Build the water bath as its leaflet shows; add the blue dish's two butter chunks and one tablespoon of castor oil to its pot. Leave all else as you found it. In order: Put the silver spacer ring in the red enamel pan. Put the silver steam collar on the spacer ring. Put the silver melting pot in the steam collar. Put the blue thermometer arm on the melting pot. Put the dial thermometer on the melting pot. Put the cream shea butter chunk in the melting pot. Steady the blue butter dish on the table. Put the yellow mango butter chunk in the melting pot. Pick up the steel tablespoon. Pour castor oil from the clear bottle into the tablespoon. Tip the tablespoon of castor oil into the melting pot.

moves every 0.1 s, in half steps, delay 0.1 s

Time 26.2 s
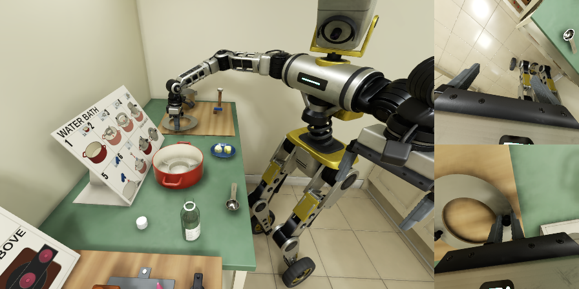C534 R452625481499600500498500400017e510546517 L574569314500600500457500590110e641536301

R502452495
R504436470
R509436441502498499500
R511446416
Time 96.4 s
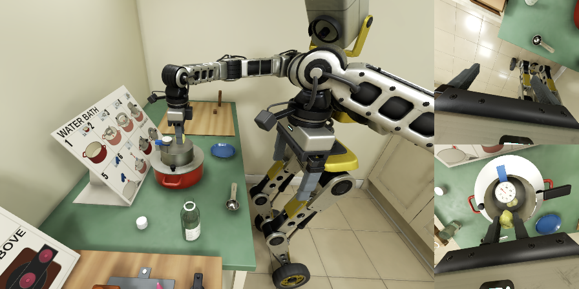C534 R472592398500600500501500600027e515543456 L540569329500600500488500599110e600536296

hold
R500522500
R500544500
R501560502
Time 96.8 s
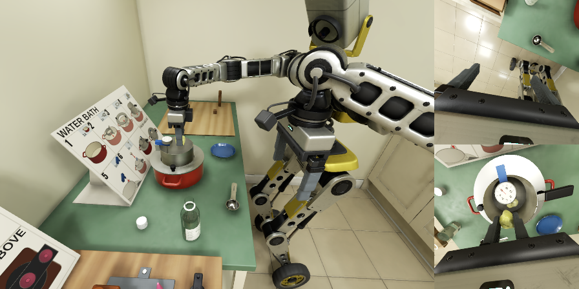C534 R472596398500600500501500600027e515546456 L540569329500600500488500599110e600536296

R498564501
R500564500
R500560500
R500548500
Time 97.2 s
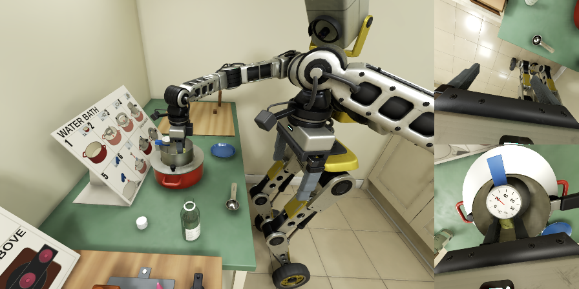C534 R471610398500600500501500600027e516552455 L540569329500600500488500599110e600536296

R500532500
R500516500
hold
hold
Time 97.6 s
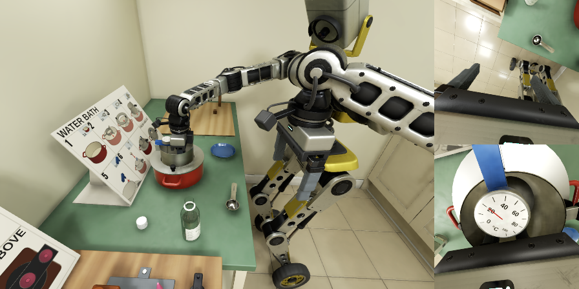C534 R471614398500600500501500600027e516554455 L540569329500600500488500599110e600536296

hold
R500498500499500498511
hold
hold
hold
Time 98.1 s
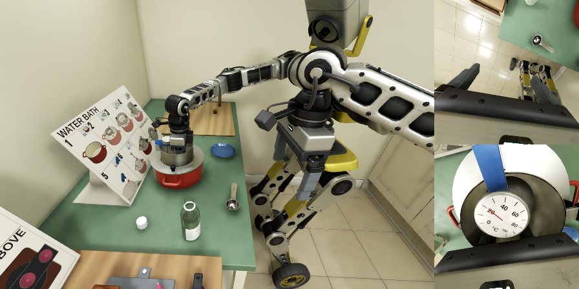C534 R471614398500600500501500600038e516554455 L540569329500600500488500599110e600536296

hold
hold
R500478500
R500454500
R500428500
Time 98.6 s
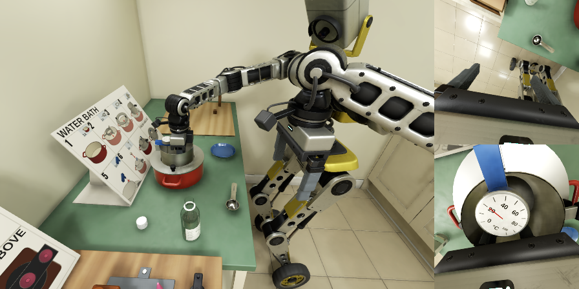C534 R471611398500600500501500600038e516552455 L540569329500600500488500599110e600536296

R504414498498496501500
R522418490490482503500
R544436485478464505503
R560466481467450511500
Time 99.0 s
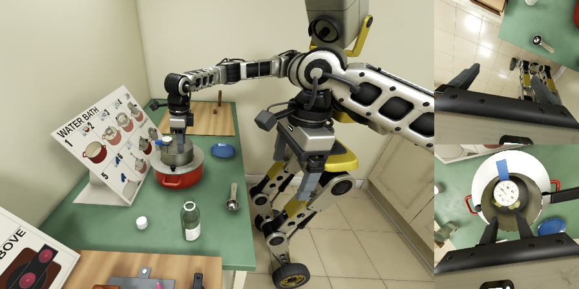C534 R475594396499600494491506599039e513546463 L540569329500600500488500599110e600536296

R572490477462442514500
R579504473460438519500
R580506470458436527504
R580514470459438534500
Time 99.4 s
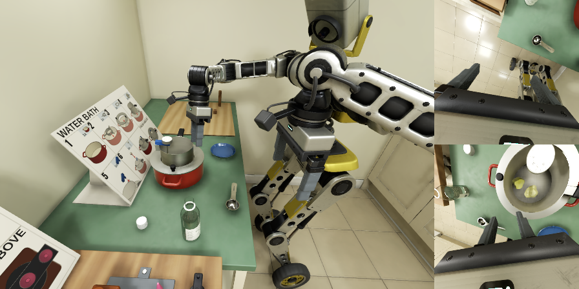C534 R490592391494594465448527581045e512555481 L540569329500600500488500599110e600536296

R580522472461442537500e519564556
R580532472461444542500
R579542473463448545500
R572550477467456543500
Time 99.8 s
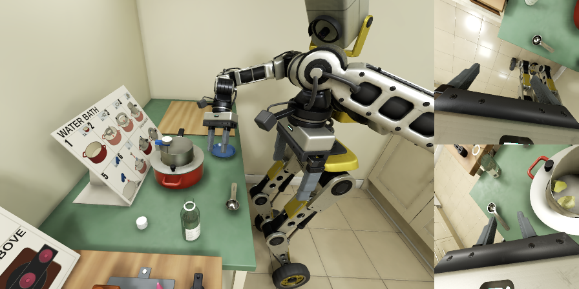C534 R507597385489577436412523542045e517568492 L540569329500600500488500599110e600536296

R565552481470464541500
R550544487477474533500
R534532491485482522500
R515518494492492511500
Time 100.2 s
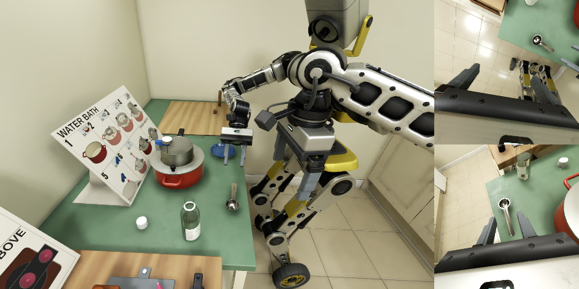C534 R520607381488559420401503517045e523579497 L540569329500600500488500599110e600536296

hold
R500500500500500500500
hold
hold
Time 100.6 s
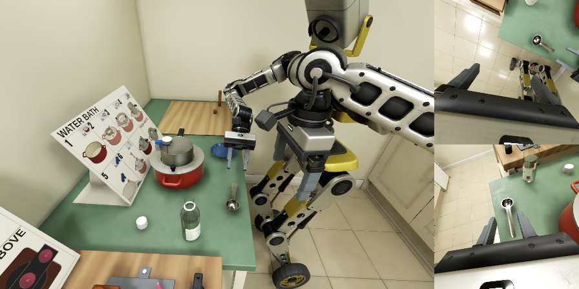C534 R521608381488557419401500514045e524580498 L540569329500600500488500599110e600536296

hold
R497520490500500500496
R494540481500498500490
R494556472
R493562470e508522468
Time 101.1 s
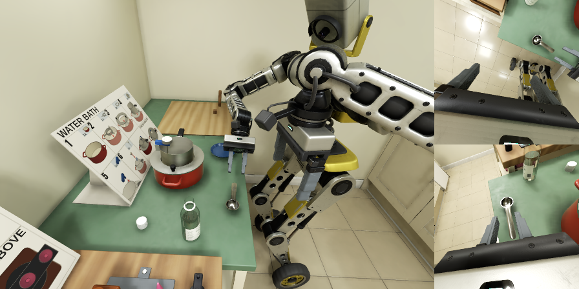C534 R520614378489557419401500514035e525583494 L540569329500600500488500599110e600536296

R495560471
R496548475
R498534483
R497522490500500500500
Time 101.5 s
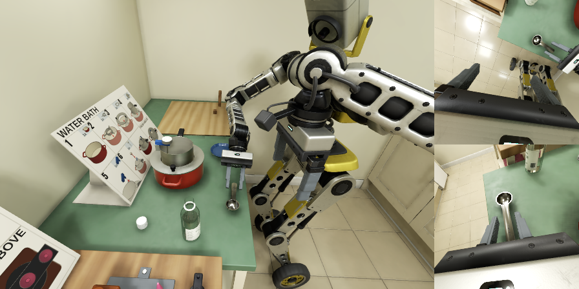C534 R519626372489557419401500513035e527587488 L540569329500600500488500599110e600536296

R500512496
hold
hold
hold
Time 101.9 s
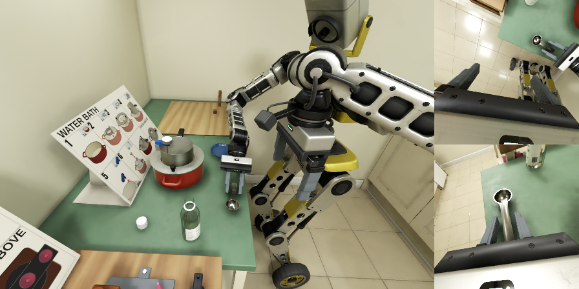C534 R519628371489557419401500513035e527588488 L540569329500600500488500599110e600536296

R500500500500500500474
hold
hold
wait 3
R500478500
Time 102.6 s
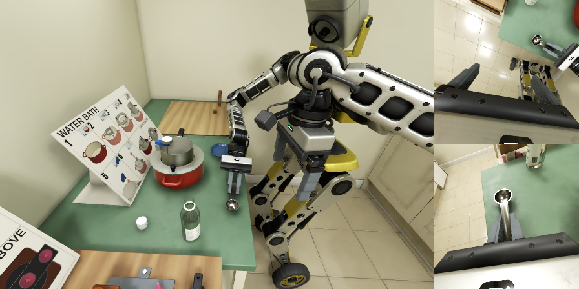C534 R519628371489557419401500513016e527588488 L540569329500600500488500599110e600536296

R498452501
R492430507502504499500e479468507
R485418515502508499500
R473414526504512498500
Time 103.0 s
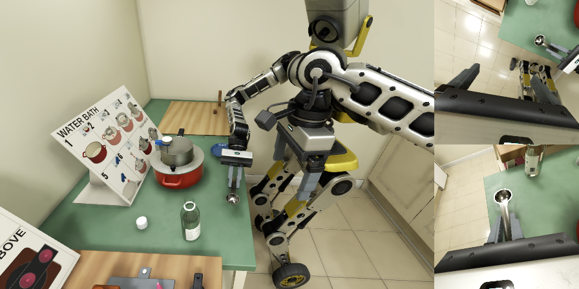C534 R518617372487558419401500515016e524582489 L540569329500600500487500599110e600536296

R463418536504518498500
R452426546504522498500
R447434554504526500500e486464533
R439446560504532500500e491468537
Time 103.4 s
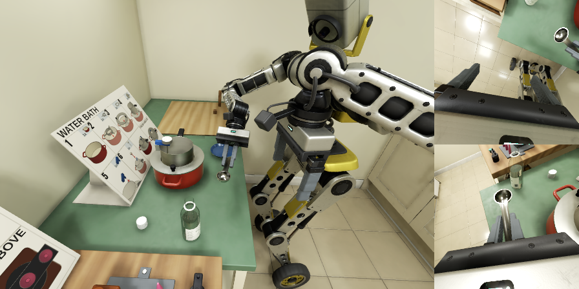C534 R509600381477560424404501529016e520575496 L540569329500600500488500599110e600536296

R433458566503534501500
R429470570500536500500
R427476574499536503500
R429482570497534504500
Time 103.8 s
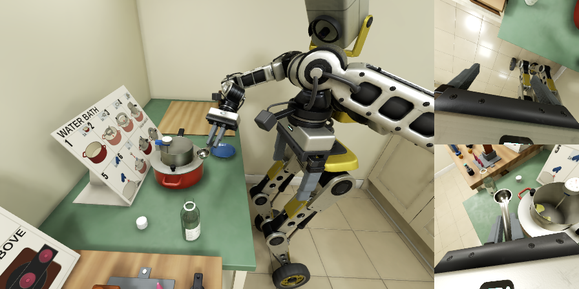C534 R495591396458561433415500553016e522572505 L540569329500600500488500599110e600536296

R435486565496532505500
R452490549496526505500
R468492533495518503500
R485496518
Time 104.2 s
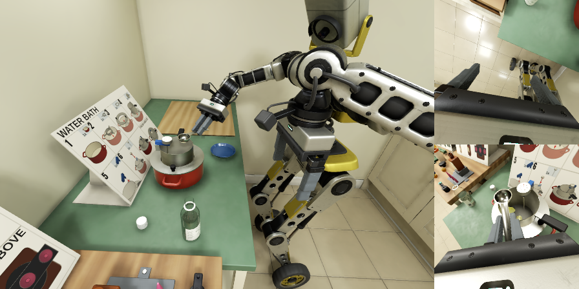C534 R482588408443558442428500570016e524572511 L540569329500600500488500599110e600536296

hold
R500500500501500502500
hold
hold
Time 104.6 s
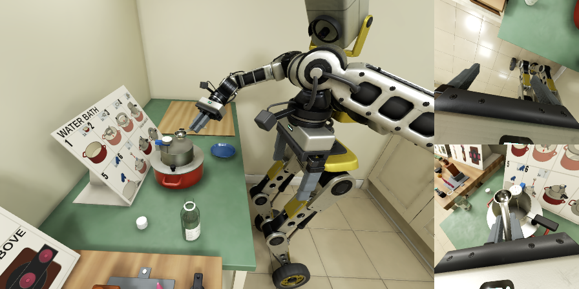C534 R481588410441557443430500571016e525572511 L540569329500600500488500599110e600536296

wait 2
L497502504503498501500
L495506507505494502500
L492510511506490503500
L490512515509488504500
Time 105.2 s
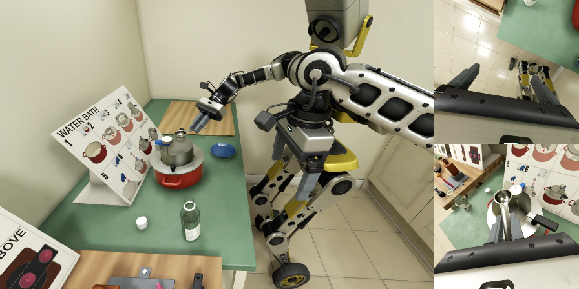C534 R481588410441557443430500571016e525572511 L540570330499600502485497599110e600536295

L487514518512486505500
L484516520515484506500
L483518523517480507500
L480518527520476507500
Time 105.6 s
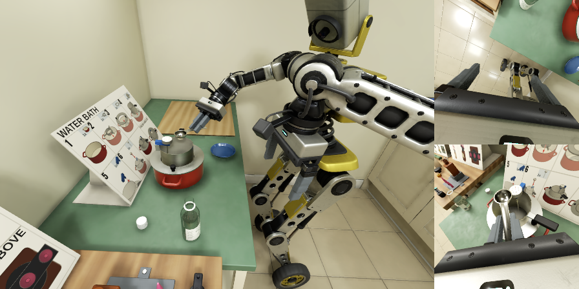C534 R481588410441557443430500571016e525572511 L537573334494599511474488596110e601538295

L479520528522472506500
L477520529523470505500
L477518529528466505500
L476516527528464505500
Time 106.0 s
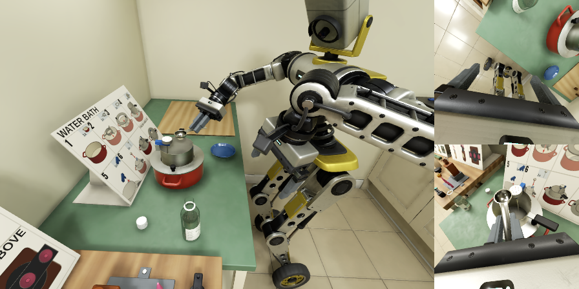C534 R481588410441557443430500571016e525572511 L532577340486596526455471584110e603540295

L475514525530462504500e514512501
L472512524531458503500e516510500
Re498498501 L472510520532456501500e520498503
L472508515532454501500e521496500
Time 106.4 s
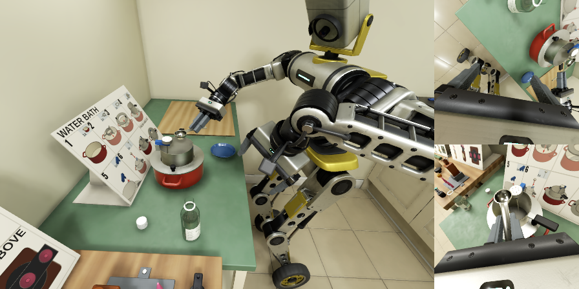C534 R481588410441557443430500571016e525572511 L526580346474588540434453559110e607542296

Re498498501 L466506514538446500500e524492503
L465506507540444499500e523492501
Re498498501 L470504500536448499500e523490504
L470500496533450498500e521488505
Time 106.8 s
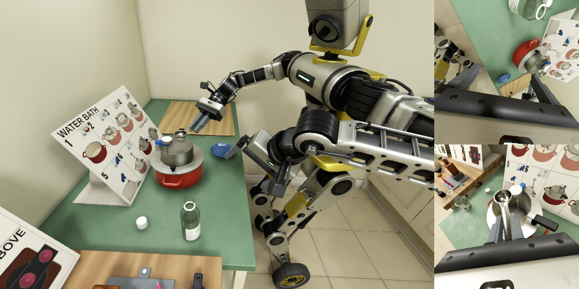C534 R481588410441557442430500571016e524571511 L519581348458576549419444518110e611540296

R500500500e498498501 L473500492535452497500e518484504
Re499500498 L472498486536452499500e516482505
L474500482535454497500e518480504
L475494479533456498500e509478504
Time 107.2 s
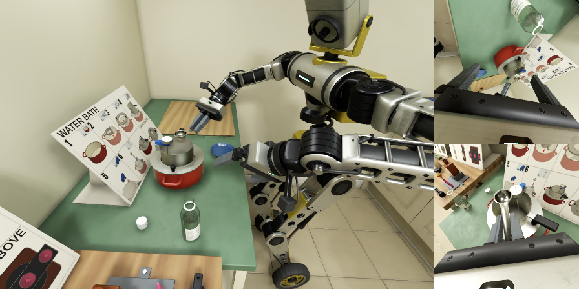C534 R481588410441557443430499571016e524571511 L513581345441564549420447473110e614537297

L478494476531456499500e507474505
L479494475531458499500e509472504
L482496476532462501500e505474504
L482494476530466502500e497474504
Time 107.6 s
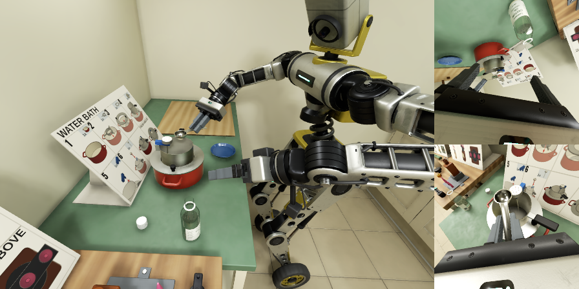C534 R481588410441557443430500571016e524571511 L509580340427554542434459438110e616531298

L483492477528468501500
L486492478526470502500
L488492482524472503500
L488494482524476503500
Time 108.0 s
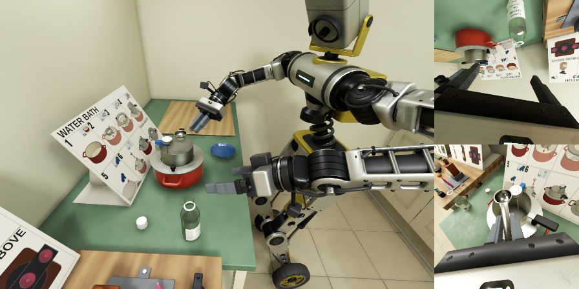C534 R481588410441557443430500571016e524571511 L505578335417544534452473417110e614525299

L490494485523478504500
L490492485521480505500
L493496488520484503500e488488502
L493496490518486504500e491490500
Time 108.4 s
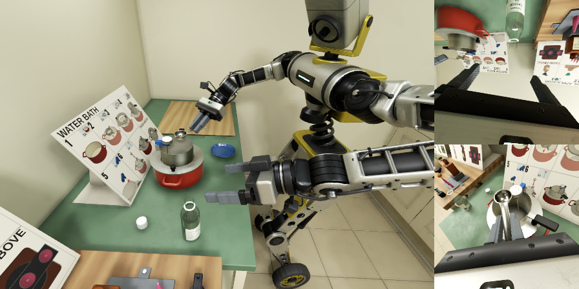C534 R481588410441557443430500571016e524571511 L503577332411537527466487407110e612522299

L493496492515488503500e489488501
L494496494513490502500e491490500
L497496495510492501500e492492502
L498498496505494502500
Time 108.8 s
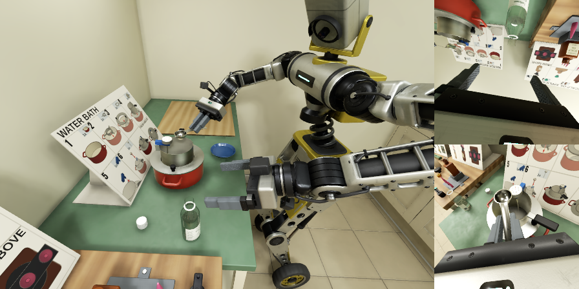C534 R481588410441557443430500571016e524571511 L501576331408532523475497403110e610519299

L499500498505498502500
Le496498500
hold
hold
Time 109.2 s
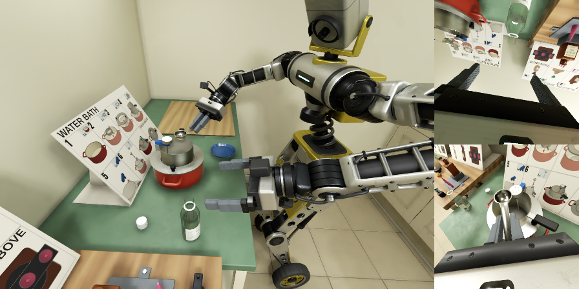C534 R481588410441557443430499571016e524571511 L501576330408531523476500403110e609519299

L500500500500498500500
hold
hold
L497500506500504500500
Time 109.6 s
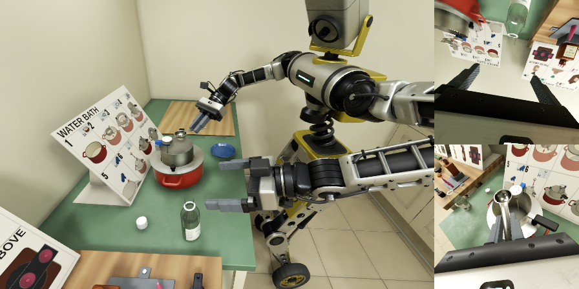C534 R481588410441557443430500571016e524571511 L501576330407531522477500403110e609518300

L495504521500508500500
L492510539503512501500
L488514557504518500500e482542487
L486514567505524502500e479554486
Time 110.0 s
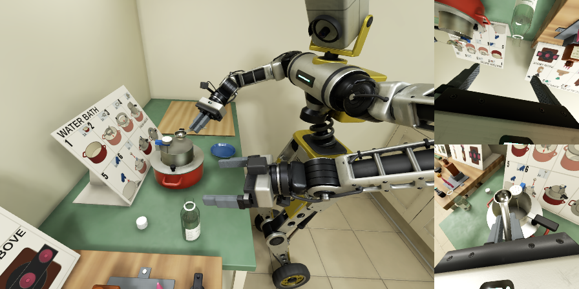C534 R481588410441557443430500571016e524571511 L500577336409530529470501405110e607524298

L487516573505526502500e479566486
L489514572505524504500e483578489
L491512564506520506500
Re500498500 L492510548506516506500e498596501
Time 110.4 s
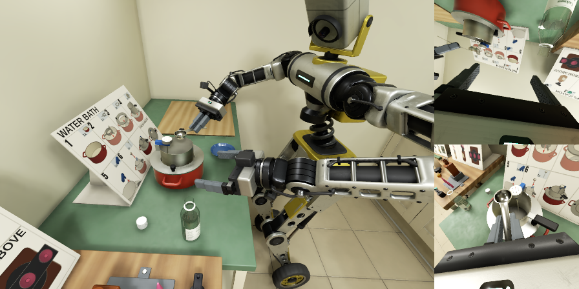C534 R481588410441557443430500571016e524571511 L497580351415527546453504412110e603541295

L491510530504508507500e508602507
L494516506501500506500e523600517
L496518480500492504500e534594525
L498524458498486501500e542586532
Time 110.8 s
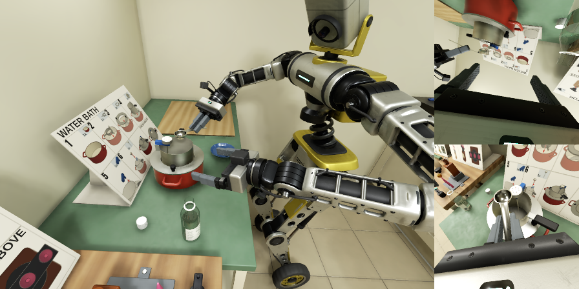C534 R481588410441557442430500571016e524571511 L496583356416522550450503414110e607562299

L502532442496480497500e545576537
L510536431495476496500e551564539
L516540425494476494500e551552539
L520538428493478492500e545540537
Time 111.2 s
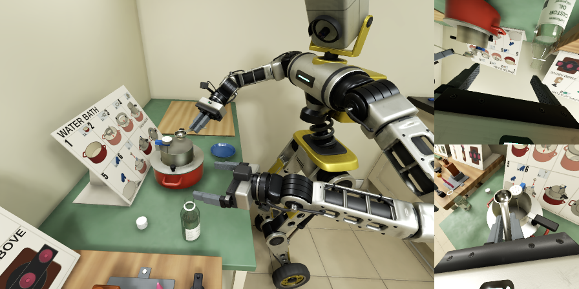C534 R481588410441557442430500571016e524571511 L497590343410525536463502407110e618576307

L521532438494480494500e538530532
L518524454497484495500e527522524
L512516473497490495500
L505506488
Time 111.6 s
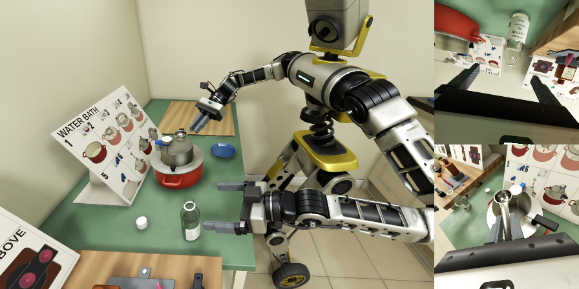C534 R481588410441557443430500571016e524571511 L501597331408530523476500403110e624580312

hold
L498500501
hold
L498502501500500500488
L488512502e489518508
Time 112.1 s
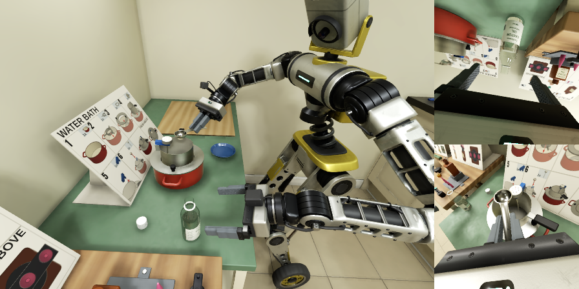C534 R481588410441557443430500571016e524571511 L501597330408531522477499403110e624581312

L473524505503500501475e475540521
L460536510e462560534
L452544512500500500493e452568542
L447548515e447556536
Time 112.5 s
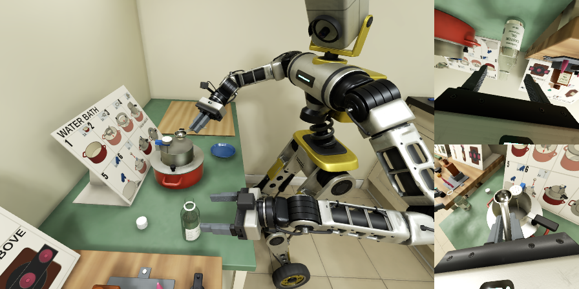C534 R481588410441557443430499571016e524571511 L495603332407531522477501403073e616592319

L447550515e447536524
L454544511e455524518
L464536508
L472526506
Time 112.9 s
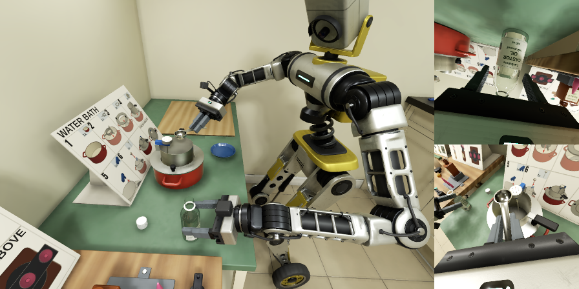C534 R481588410441557443430499571016e524571511 L484613335407531522476500403073e606598323

L480518504
L490510503
hold
hold
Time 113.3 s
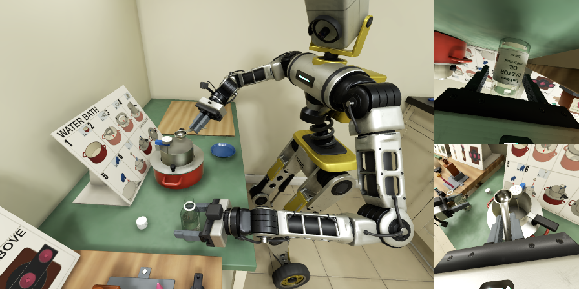C534 R481588410441557443430500571016e524571511 L480616336407531522477500403073e603600324

hold
hold
L500500500500500500468
hold
hold
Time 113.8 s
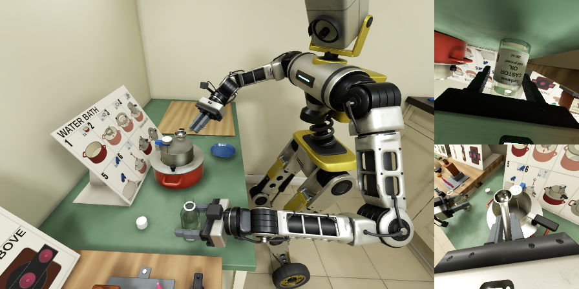C534 R481588410441557443430500571016e524571511 L480616336407531522477500403049e603600324

hold
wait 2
L501482497
L500460500
L494438506498500501500e489512513
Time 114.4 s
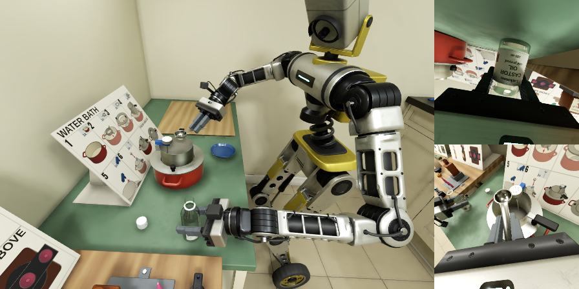C534 R481588410441557443430500571016e524571511 L480614335408531522477500403049e603600324

L488428516493502504500e473526535
L475428534485502506500e453540560
L463432550478502505500e433542578
L455436559474502507500e421534577
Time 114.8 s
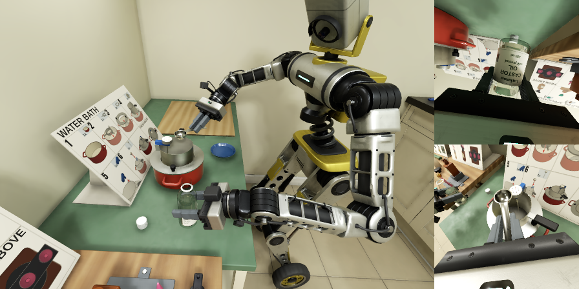C534 R481588410441557443430499571016e524571511 L476600341407530521476492403049e594607336

L455440563471504509500e423522572
L457446564469504510500e432510555
L459452563466504509500
L464464559465504510500
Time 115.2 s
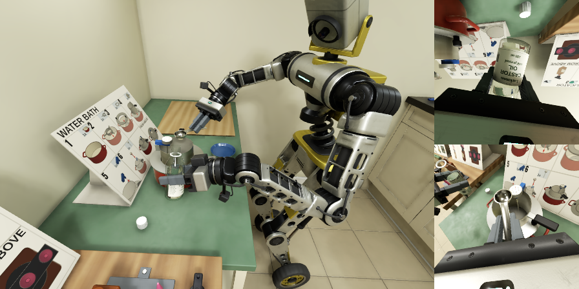C534 R481588410441557443430500571016e524571511 L467587354406528517475469408049e579609348

L469474551466504512500
L477484546467504511500
L482494542467504511500
L484498538466502512500
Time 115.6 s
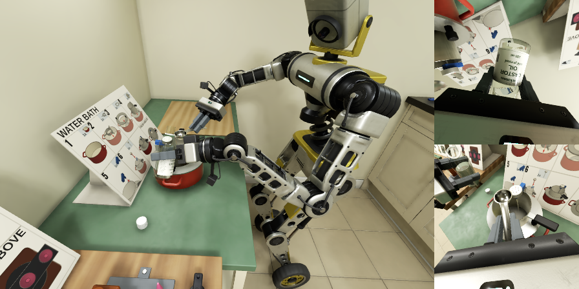C534 R481588410441557443430500571016e524571511 L461582365404525512476444420049e573609352

L488502536465502510500e495500507
L492502532465502510500
L495502528466502512500
L496502527471502509500
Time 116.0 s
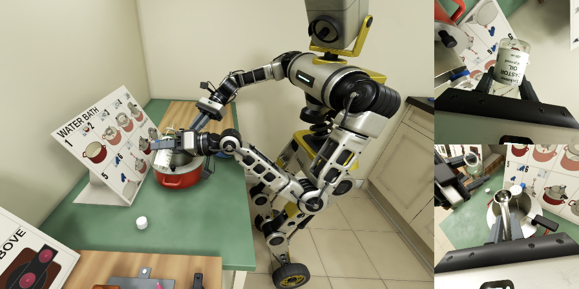C534 R481588410441557443430500571016e524571511 L458583372402519508480423439049e572609354

L499500523474502507500
L501500518475500509500
L501500515477500508500
L501500515477500508500
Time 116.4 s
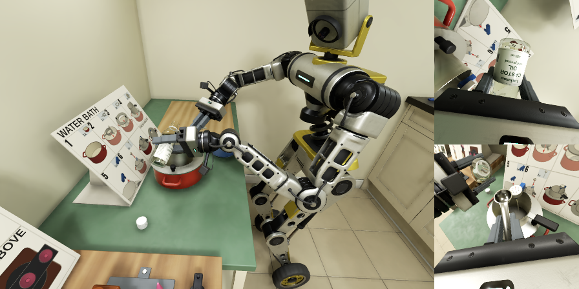C534 R481588410441557443430500571016e524571511 L458583377401514505485412455049e573610356

L501498515477500508500e503500501
L504500516479500507500e503500501
L504498511482500505500
L502498508489500504500
